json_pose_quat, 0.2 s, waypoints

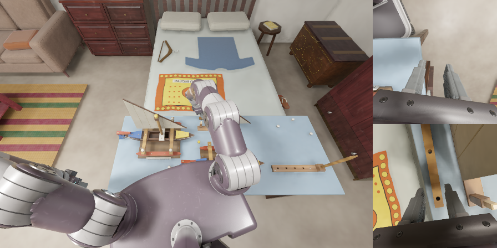R 510 -314 50, -16 -38 -91, -93 36 1, 38. L 257 418 162, 0 0 -100, 50 86 0, 36. Base. Head -18 60. Camera 6 -20 910, 47 -16 -87, -31 -95 0
{"right": {"position": [0.510, -0.314, 0.050], "rotation": [0.177, 0.552, -0.807, 0.115], "gripper": 0.038}, "left": {"position": [0.257, 0.418, 0.162], "rotation": [0.000, 0.260, 0.966, 0.000], "gripper": 0.036}, "base": [0.000, 0.000, 0.000], "head": [-0.315, 1.046]}

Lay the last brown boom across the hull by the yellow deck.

{"right": {"position": [0.507, -0.316, 0.044], "rotation": [0.179, 0.554, -0.804, 0.120]}, "left": {"position": [0.257, 0.418, 0.161], "rotation": [0.001, 0.262, 0.965, 0.000]}, "base": [0.000, 0.001, 0.000]}
